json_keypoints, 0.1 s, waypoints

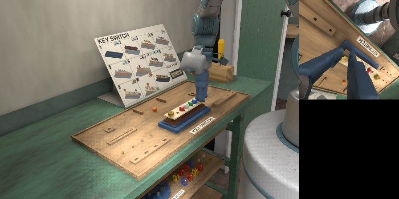R 470 -7 68, -13 12 -98, -70 70 18, 18. Camera -243 485 442, 85 -35 -40, -41 -91 -6
{"arm": {"points": [485.5, -21.3, 185.8, 483.3, -19.8, 64.3, 457.1, 6.4, 71.0]}}

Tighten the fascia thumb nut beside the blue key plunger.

{"arm": {"points": [486.7, -21.5, 184.7, 488.2, -24.0, 62.3, 454.2, 9.9, 70.9]}}
